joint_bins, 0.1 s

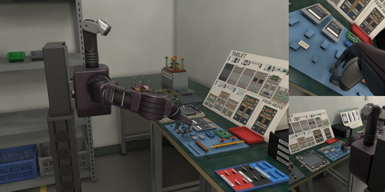R joints 93 65 -110 133 42 -64 82, 437 -184 14, 0 5 -100, 100 1 0, 0, tips 15 29 90, 16 47 91, 6 37 59, -8 34 54, -17 33 48. Torso joints 531. Base. Camera -13 -1329 565, 22 93 -28, 97 -23 -2

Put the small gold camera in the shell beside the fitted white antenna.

131 122 131 128 133 123 130 1 128 128 128 128 128 128 128 128 127 128 128 128 128 128 128 128 128 128 128
